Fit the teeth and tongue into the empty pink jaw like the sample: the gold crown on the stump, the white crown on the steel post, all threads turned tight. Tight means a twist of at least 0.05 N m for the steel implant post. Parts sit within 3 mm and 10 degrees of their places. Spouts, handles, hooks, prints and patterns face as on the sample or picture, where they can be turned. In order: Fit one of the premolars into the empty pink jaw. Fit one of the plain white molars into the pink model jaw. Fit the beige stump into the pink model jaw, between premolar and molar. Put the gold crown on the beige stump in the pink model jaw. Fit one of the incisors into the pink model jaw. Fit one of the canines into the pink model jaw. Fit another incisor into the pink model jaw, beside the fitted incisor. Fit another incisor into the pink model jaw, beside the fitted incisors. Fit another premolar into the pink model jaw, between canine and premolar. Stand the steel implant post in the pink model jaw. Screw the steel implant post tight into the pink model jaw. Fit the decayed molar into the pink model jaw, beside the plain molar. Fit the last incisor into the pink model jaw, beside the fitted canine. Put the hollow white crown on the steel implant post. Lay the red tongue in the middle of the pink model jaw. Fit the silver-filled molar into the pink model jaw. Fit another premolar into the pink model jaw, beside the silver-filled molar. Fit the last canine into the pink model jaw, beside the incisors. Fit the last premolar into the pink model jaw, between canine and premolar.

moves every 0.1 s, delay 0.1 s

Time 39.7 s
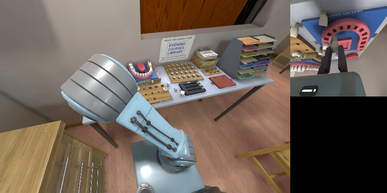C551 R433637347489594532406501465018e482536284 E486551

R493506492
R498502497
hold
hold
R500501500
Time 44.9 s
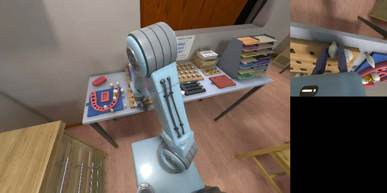C551 R492653352500600500421500439028e505531310 E486551

R500499500500500500488
R500500500
hold
hold
hold
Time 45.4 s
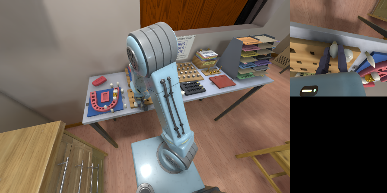C551 R492653352500600500421500439021e505531310 E486551

R500500500500500500494
hold
hold
R500490500
R498478500
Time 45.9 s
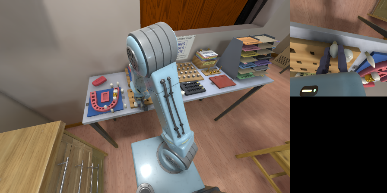C551 R492652351500600500421500439020e505531310 E486551

R491468499500498500500
R480463500500496500500
R466471499500494500500
R454481499500493500500e485502491
R447489500500492500500e476507496
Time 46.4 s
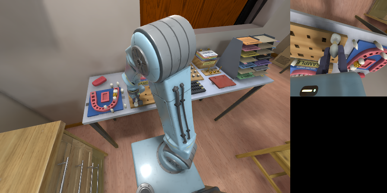C551 R481636351500600500425500433020e509527300 E486551

R446494500500491500500
R447501499500491500500
R446507499500491500500
R450513500500492500500
R457515500500493501500
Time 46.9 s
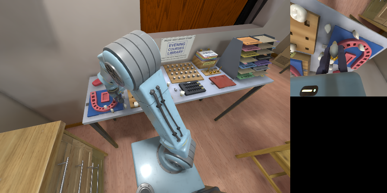C551 R452636351501600500437501422020e495533301 E486551

R467515500500495501500
R478513500500497501500
R490507500
R498502500500499500500
R500500500
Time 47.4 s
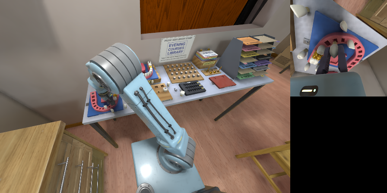C551 R439642351500600500443500418020e484540304 E486551

hold
hold
R500502500499501501500
R500505501498501502500
R500508501
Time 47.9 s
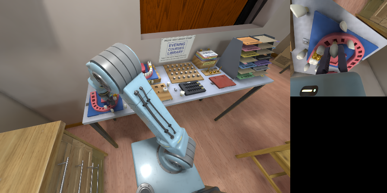C551 R439643351499600499443499418020e484540305 E486551

R500510500
R500511499
R500512500
R500512500
R500511500
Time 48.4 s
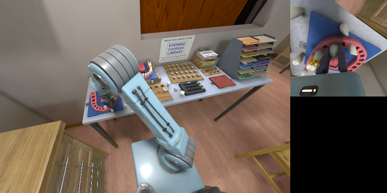C551 R439649351499600498442498418020e482542307 E486551

R500508500
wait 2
R500504500500500500500
R500502500500500500510
R499501499500500500507
R498501498
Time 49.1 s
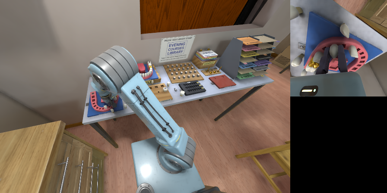C551 R439650351498600499442498418024e482543307 E486551

hold
R499498499
R500490500
R501482500
R507476500
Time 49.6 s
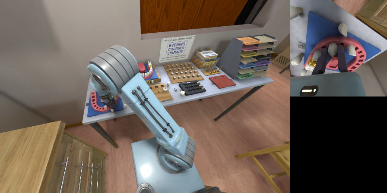C551 R439647351498600499442498418027e482542307 E486551

R515476499500500500494
R529486499501500499500
R539498498
R542507498500501499500e516490496
R539511498500501499500e512493499
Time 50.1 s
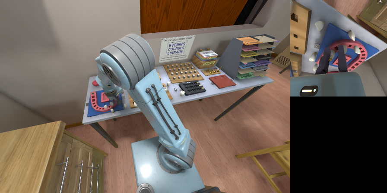C551 R452640350499600500442499418021e492535303 E486551

R528511499
R520509500500500499500
R510506500
R503502499
hold
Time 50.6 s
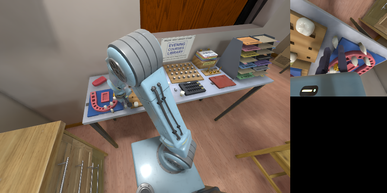C551 R464645349500600500442500419021e496533304 E486551

hold
R500503500
R500506500
R500510500500499500500
R500513500
R500515500
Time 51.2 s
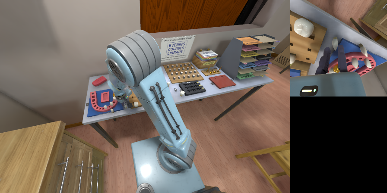C551 R464647349500600500442500418021e495534305 E486551

R500514500
R500510501
R501505501
hold
hold
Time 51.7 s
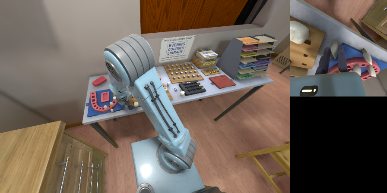C551 R464653350501600500442500418021e492537308 E486551

R500500501500500500488
hold
hold
hold
hold
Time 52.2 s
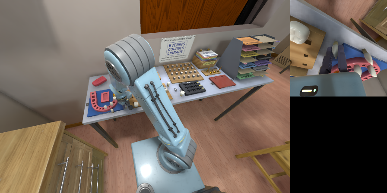C551 R464653350500600500442500418014e492537308 E486551

R500500500500500500495
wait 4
R496490499500498500500
R490479498500495500500
R478471495500488500500
R466468493500481500500
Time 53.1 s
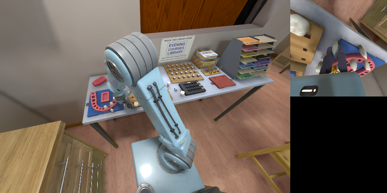C551 R461647349500600500447500415014e493535306 E486551

R459468492500477500500
R455472492500475500500
R453482492500474500500
R452492491500474500500
R459505492500477501500e478515503
